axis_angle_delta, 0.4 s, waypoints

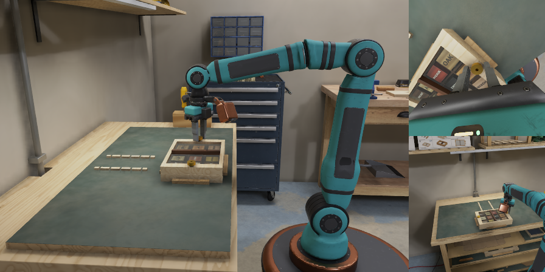R 549 -16 84, 0 0 -100, -57 -82 0, 33. Base. Camera 443 1218 466, 7 -95 -29, -100 -7 -1

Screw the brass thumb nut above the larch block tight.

position: 0.0 0.0 0.0; rotation: 0.00 0.00 -1.00 39.7; gripper: 1.4
